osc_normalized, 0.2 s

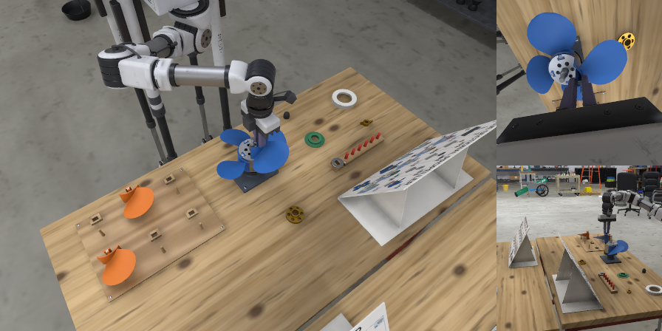R 690 -47 205, 1 1 -100, 100 1 1, 11. Base. Camera 1177 -411 952, -48 32 -82, 57 82 -1

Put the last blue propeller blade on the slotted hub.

[0.002, 0.002, -0.030, 0.007, -0.012, 0.000, 1.00, 0.000, 0.000, 0.000]
